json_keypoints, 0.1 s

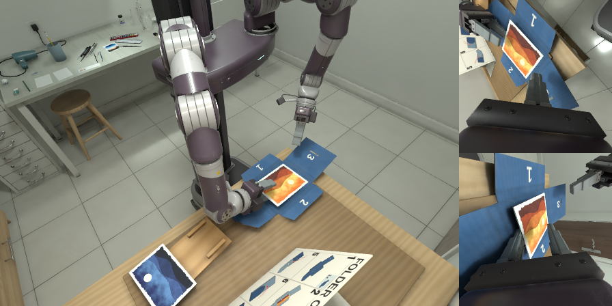R 409 -214 828, 11 87 -49, 6 48 87, 48. L 380 -7 872, 24 -62 -74, -26 70 -67, 0. Base. Camera 687 -623 1558, -50 46 -74, 73 68 -7
{"right": {"points": [394.9, -317.8, 887.0, 406.6, -230.5, 798.7, 410.4, -197.4, 858.2]}, "left": {"points": [350.6, 67.4, 961.1, 376.9, -0.3, 865.1, 382.2, -14.2, 878.4]}, "base": [0.0, 0.0, 0.000]}

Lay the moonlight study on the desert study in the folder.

{"right": {"points": [393.8, -324.0, 887.1, 405.6, -236.8, 798.7, 409.5, -203.7, 858.1]}, "left": {"points": [350.4, 67.2, 961.0, 376.8, -0.5, 865.0, 382.1, -14.4, 878.4]}, "base": [-0.2, -0.2, 0.000]}
